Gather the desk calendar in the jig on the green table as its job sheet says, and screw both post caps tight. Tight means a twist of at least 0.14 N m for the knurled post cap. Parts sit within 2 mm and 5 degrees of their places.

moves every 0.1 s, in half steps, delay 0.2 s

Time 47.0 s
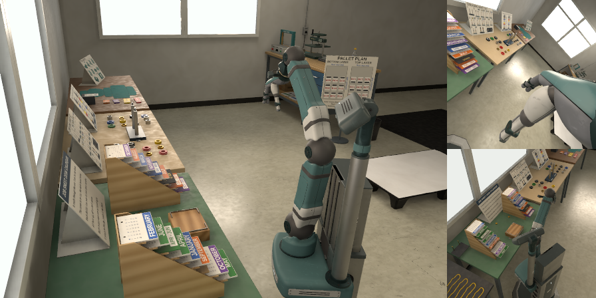C523 R553602611499600500467500594096t515488623i521606624m504606625e585619531

hold
R500498500
R500490500e500490500
R500480500e500478500
R500472500e502470498
R500464500e500464500
R500454500e497458505
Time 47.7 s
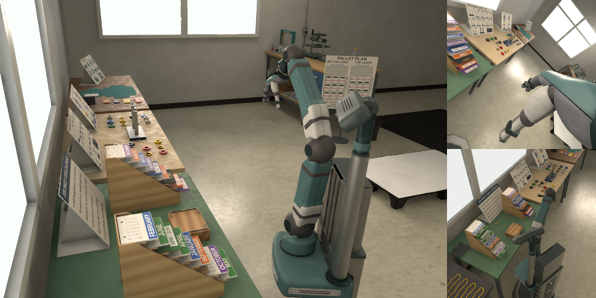C523 R553600610499600500467500594096t515488623i521606624m504606625e585617532

R500446502e496456511
R500452502e497456507
R500458500e500458502
R500462498e502460498
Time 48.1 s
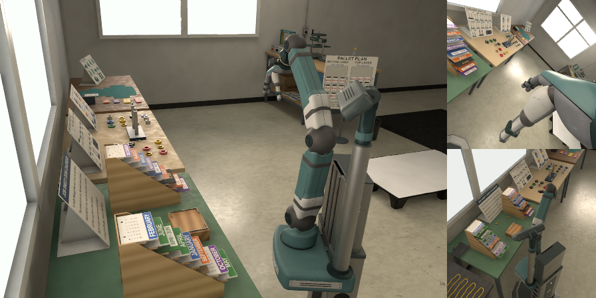C523 R553590611499600500467500594096t515488623i521606624m504606625e585608533

R500460500e500460498
R500458500e500458500
R500456500e500458502
R500460500e500460500
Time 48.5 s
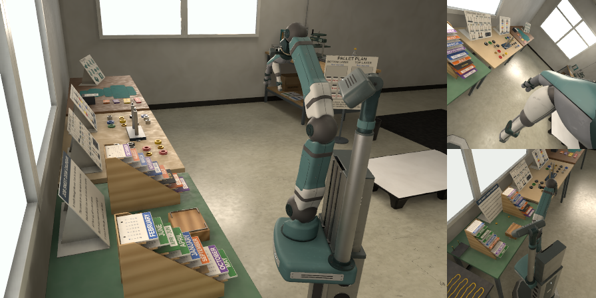C523 R553581610499600500467500594096t515488623i521606624m504606625e585599533

R500464500e502460498
R500460500e500460500
R500460500e500460500
R500460500e500460500
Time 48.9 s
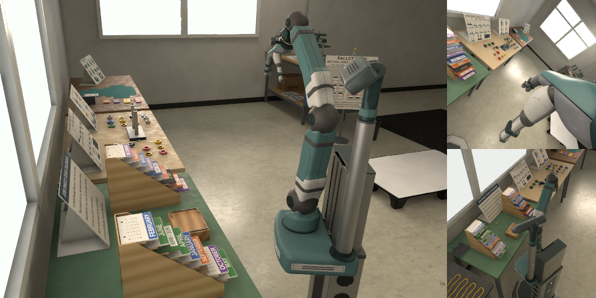C523 R553572610499600500467500594096t515488623i521606624m504606625e585590533

R500460500e500460498
R500460500e500460498
R500460500e500460498
R500458500e500460500
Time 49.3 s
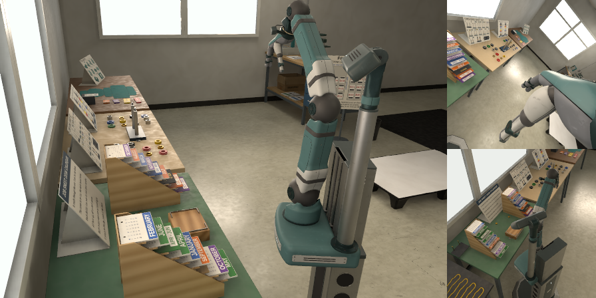C523 R553564610499600500467500594096t515488623i521606624m504606625e585581533

R500462500e500460498
R500462502e502460498
R500458500e500458500
R498458500e500458500
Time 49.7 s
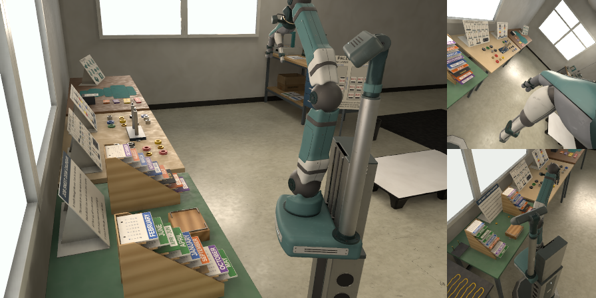C523 R553554610499600500467500594096t515488623i521606624m504606625e585572533

R498462500e502460498
R500470500e504462491
R500480500e504470489
R500490500
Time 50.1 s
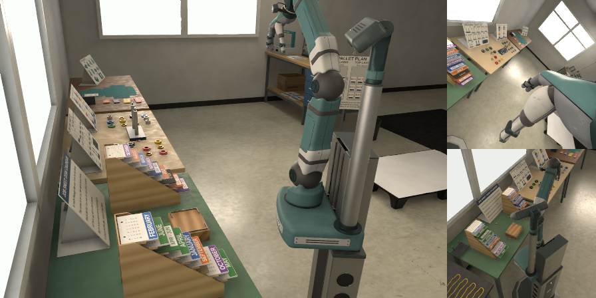C523 R552545611499600500467500594096t515488623i521606624m504606625e585563533

R500496500
hold
hold
hold
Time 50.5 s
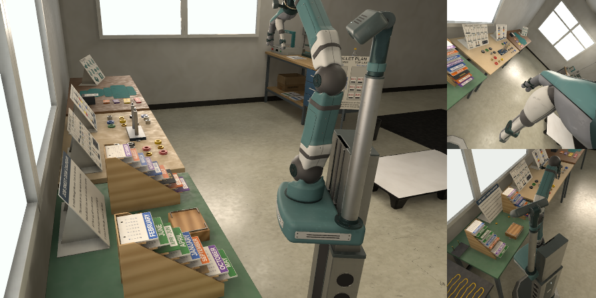C523 R553543610499600500467500594096t515488623i521606624m504606625e585559531

B500500501
B499500504
B499500509
B498500515
B498500519
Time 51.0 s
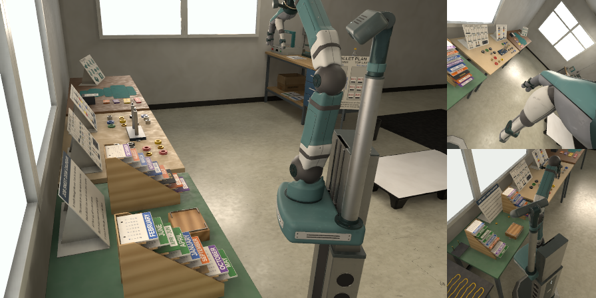C523 R552543610499600500467500594096t515488623i521606624m504606625e585559531

B497500523
B497500528
B496500532
B495500536
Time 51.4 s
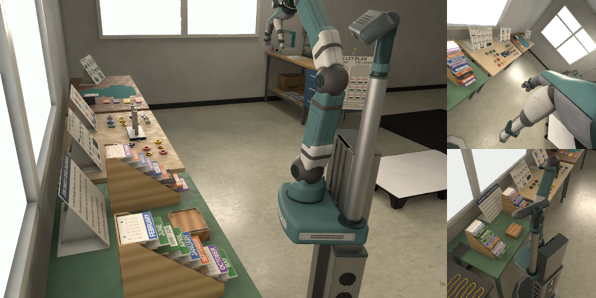C523 R550543608499600500462500593096t515488623i521606624m504606625e587559531

B495500540
B495500544
B494500548
B493500552
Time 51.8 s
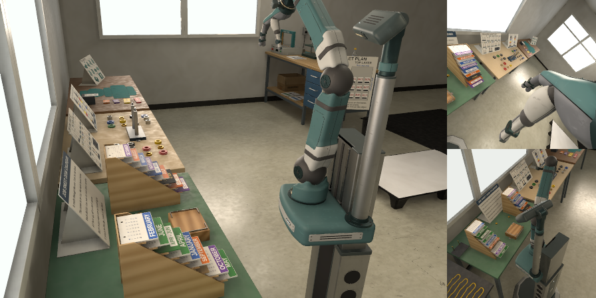C523 R546543603499600500452500588096t515488623i521606624m504606625e591559530

B493500556
B492500559
B492500562
R500500500 B492499566
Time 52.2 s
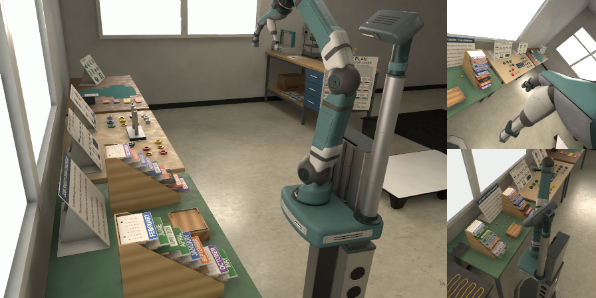C523 R540543595499600500439500579096t515488623i521606624m504606625e596559530

B491499569
B491499571
R500500500 B491499573
B490499575
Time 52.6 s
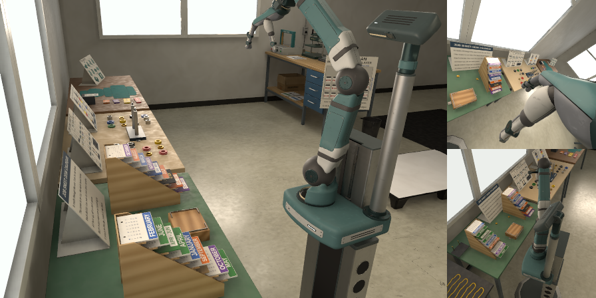C523 R535543583500600500424500565096t515488623i521606624m504606625e603559531

B490499578
B490499580
B490499581
B489499582
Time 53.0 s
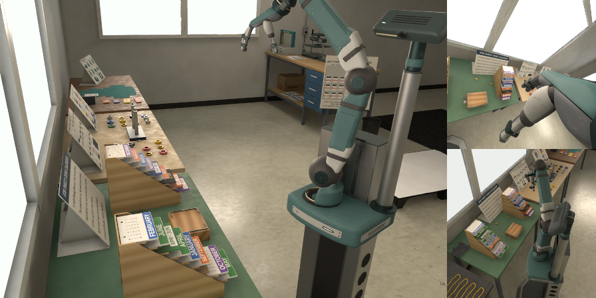C523 R533543569500600499411500546096t515488623i521606624m504606625e611559534

B489499584
B489499585
B489499586
B489499587
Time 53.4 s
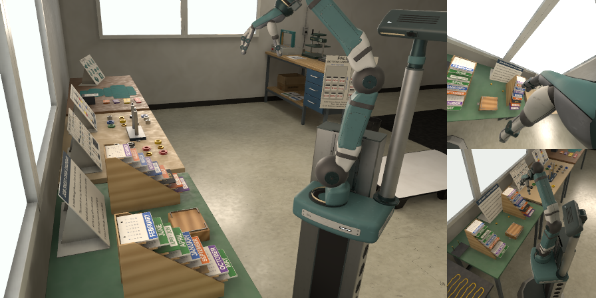C523 R534543553500600499403500522096t515488623i521606624m504606625e618559539

B489499587
B489499586
B489499586
B490499586
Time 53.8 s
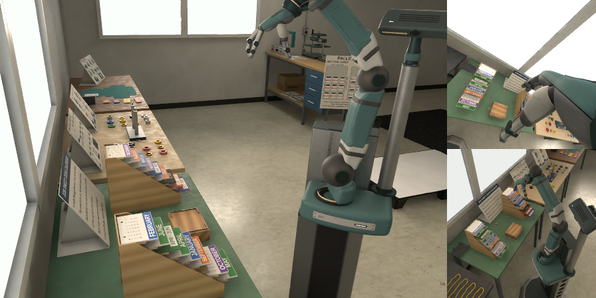C523 R539543538500600499400500496096t515488623i521606624m504606625e624559546

B490499585
B489499583
B489499583
B490499581
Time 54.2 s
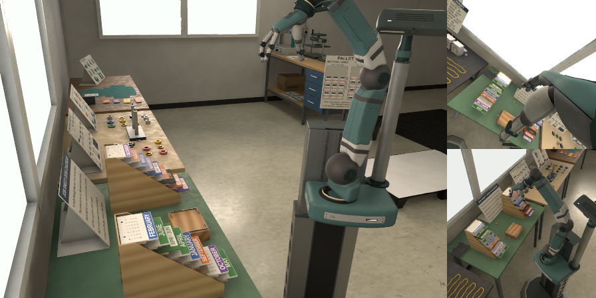C523 R547543526500600499404500473096t515488623i521606624m504606625e628559554

B490499580
B490499578
B491499576
B491499572
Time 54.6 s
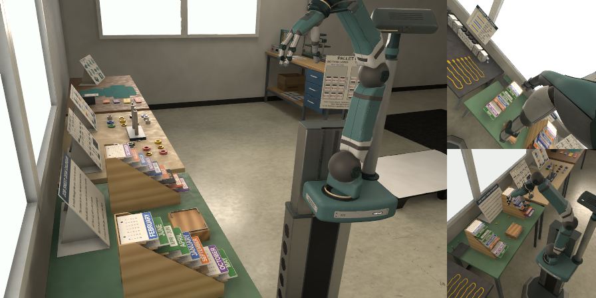C523 R560543514500600499415500448096t515488623i521606624m504606625e630559563

B491499570
B491499568
B492499565
B492499561
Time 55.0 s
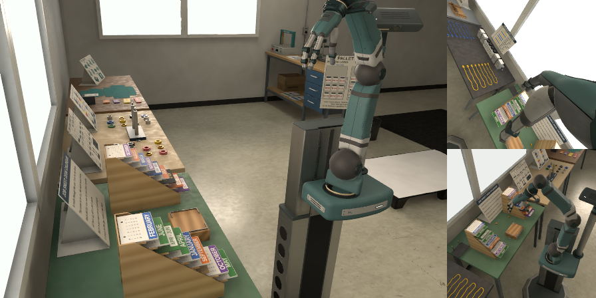C523 R572543507500600499429500430096t515488623i521606624m504606625e630559570

B493499558
B493499555
B494499551
B494499547
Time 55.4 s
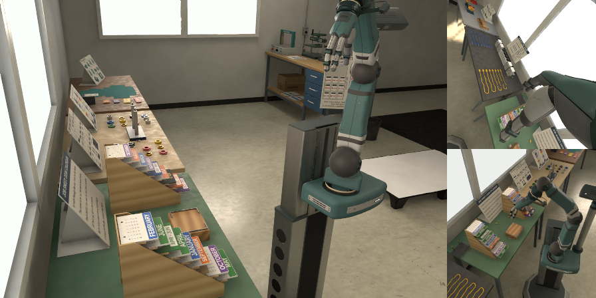C523 R582543504501600500442500419096t515488623i521606624m504606625e628559577

B495499544
B495499540
B496499535
B496499531
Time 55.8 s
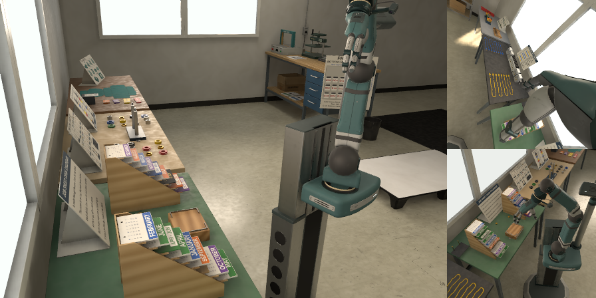C523 R592543503501600500455500411096t515488623i521606624m504606625e626559582

B497499527
B497499522
R500500500 B498499518
B499499513
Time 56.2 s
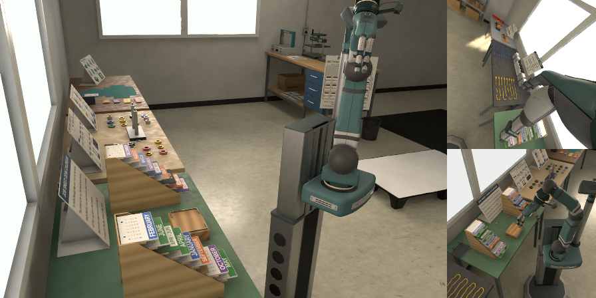C523 R599543503501600500465500406096t515488623i521606624m504606625e624559585

B499499509
B500499505
hold
hold
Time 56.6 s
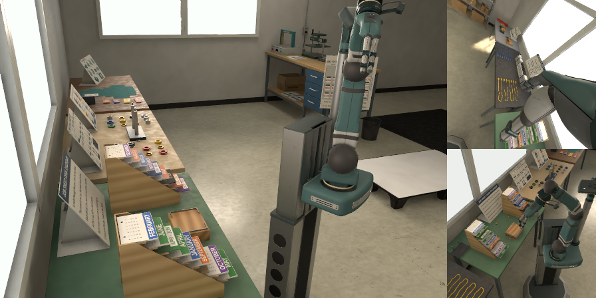C523 R602543503501600500469500405096t515488623i521606624m504606625e623559586

hold
hold
B500500500
B502500498
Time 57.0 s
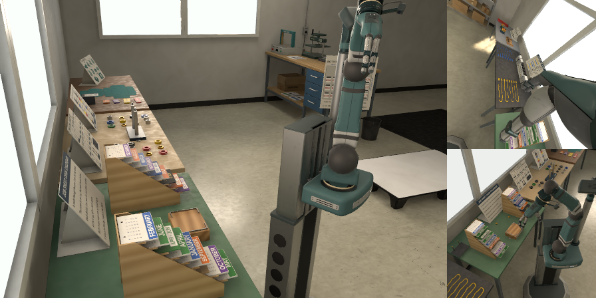C523 R602543503501600500469500405096t515488623i521606624m504606625e624559586

B506500494
B511500490
B516500486
B522500483
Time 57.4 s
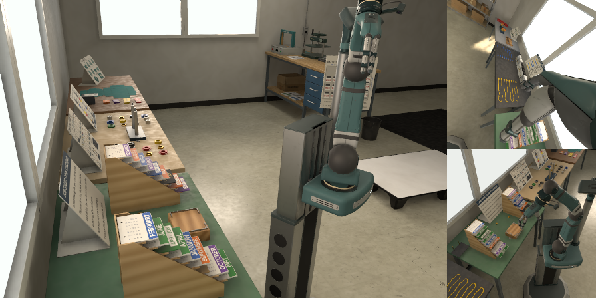C523 R601543503501600500468500405096t515488623i521606624m504606625e624559585

B527500479
B532500474
B537499468
B541499462
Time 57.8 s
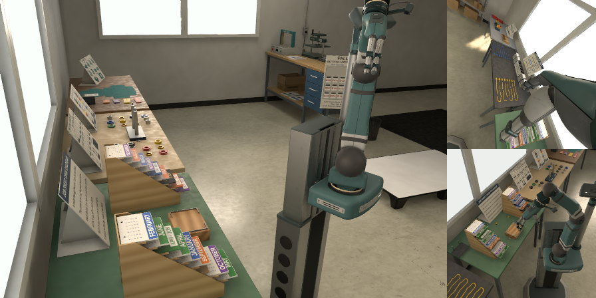C523 R604543497501600500462500407096t515488623i521606624m504606625e632559578

R499500497 B545499459
B549499455
B553498449
B557498444
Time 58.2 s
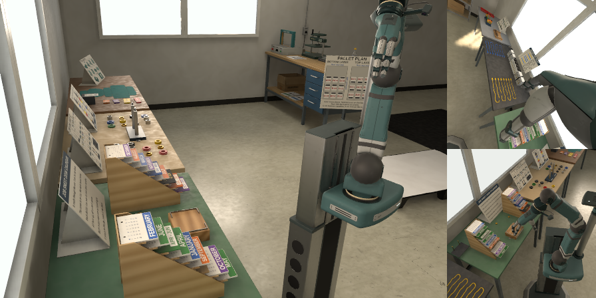C523 R607543486501600500452500413096t515488623i521606624m504606625e644559563

B561497441
B563497438
B566497436
B568496433
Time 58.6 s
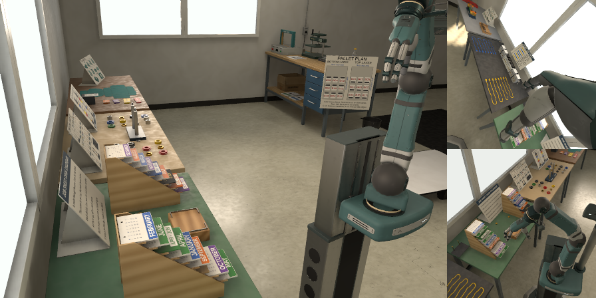C523 R609543470500600499438500422096t515488623i521606624m504606625e659559539

B570496429
B571495430
B572495429
B573495429
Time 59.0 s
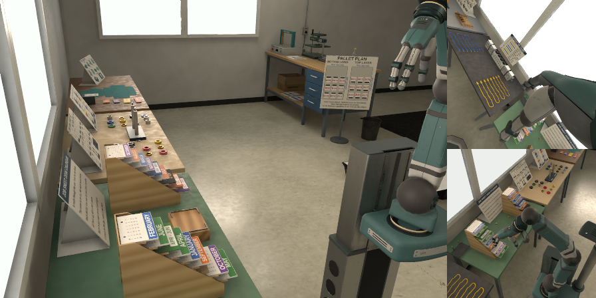C523 R609543453500600499425500434096t515488623i521606624m504606625e671559509

B574495429
B574495429
B573495429
B572495429
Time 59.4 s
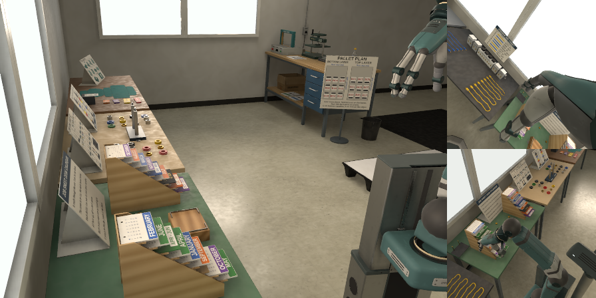C523 R603543431500600499411500455096t515488623i521606624m504606625e676559473

B571495431
B569495433
B567495435
B565495438
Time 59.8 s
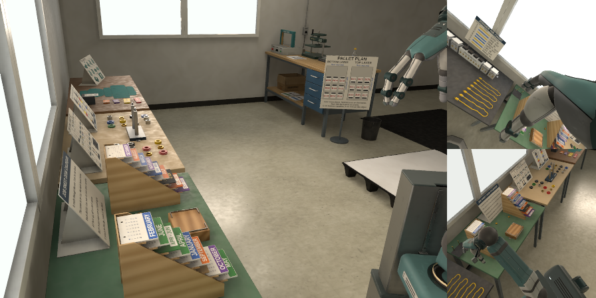C523 R593543412500600499403500475096t515488623i521606624m504606625e674559438

B563496441
B560496445
B556497448
B552497452
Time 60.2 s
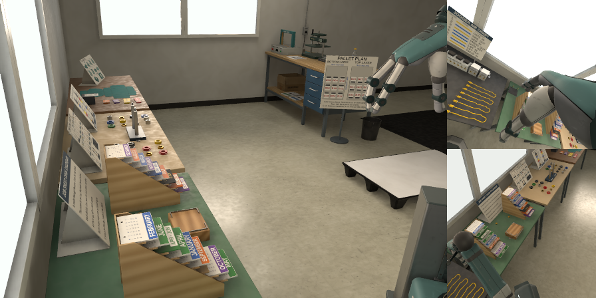C523 R582543400500600499400500493096t515488623i521606624m504606625e666559407

B548497455
B544498460
B540498466
B536498469
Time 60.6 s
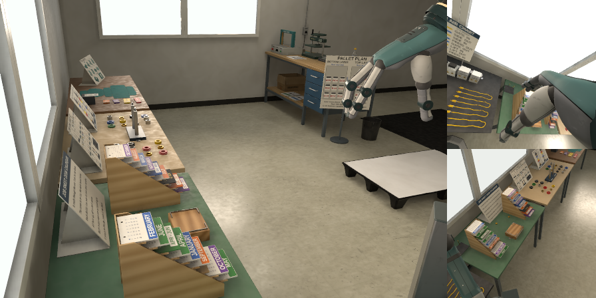C523 R570543389500600499400500510096t515488623i521606624m504606625e654559384

B531499474
B525499480
B520499484
R503500503 B515500489
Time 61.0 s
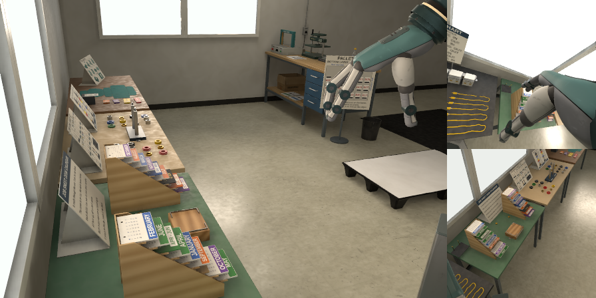C523 R560543384500600499402500521096t515488623i521606624m504606625e644559369

B510500494
B505500496
hold
hold
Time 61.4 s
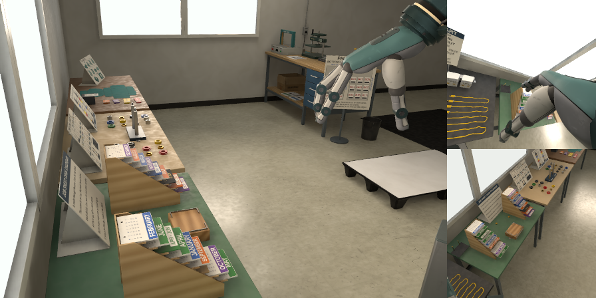C523 R556543380500600499403500526096t515488623i521606624m504606625e639559363

hold
hold
R499500499
hold
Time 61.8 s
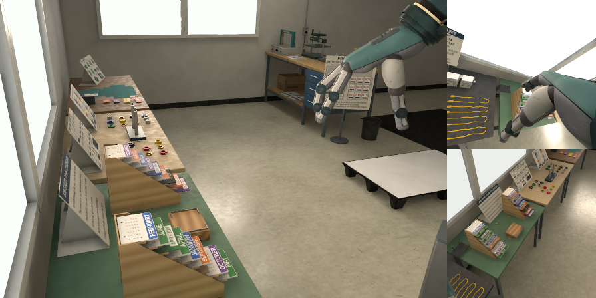C523 R556543380500600499403500526096t515488623i521606624m504606625e639559362

hold
R478518512499506501500
R451538525496512504500
R433552533494516506500
